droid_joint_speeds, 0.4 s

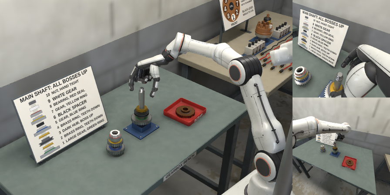R joints 11 32 71 24 71 -59, 761 46 226, -15 40 -91, 94 35 0, 58, tips 21 12 177, 21 121 178, 9 62 105, -14 56 92, -31 56 84. Torso joints 523. Base. Camera -439 1083 1202, 63 -56 -54, -66 -75 1

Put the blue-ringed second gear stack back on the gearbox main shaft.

[-0.13, -0.08, -0.04, -0.13, 0.06, 0.03, 0.57, 0.000, 0.000, 0.000, 0.000, 0.000, 0.000, 0.000, 0.000, 0.000, 0.000, 0.002, 0.004, 0.000, 0.000, 0.000, 0.000, 0.000, 0.000, 0.000]
